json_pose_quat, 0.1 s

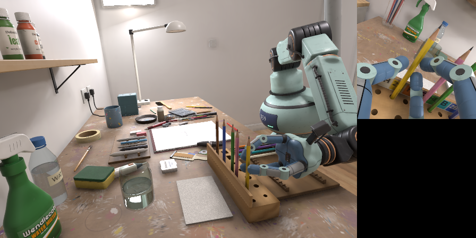R 471 571 105, 100 0 0, 0 -100 0, 16, tips 0 -20 147, 12 6 147, -12 7 147. Base. Camera 669 903 328, -16 -94 -30, -98 19 -7
{"arm": {"position": [0.471, 0.571, 0.105], "rotation": [0.000, 0.708, -0.001, 0.706], "gripper": 0.016, "thumb": [0.000, -0.020, 0.147], "index": [0.012, 0.006, 0.147], "middle": [-0.012, 0.007, 0.147]}, "base": [0.000, 0.000, 0.000]}

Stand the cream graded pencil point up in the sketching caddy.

{"arm": {"gripper": 0.015, "thumb": [0.000, -0.019, 0.147]}}
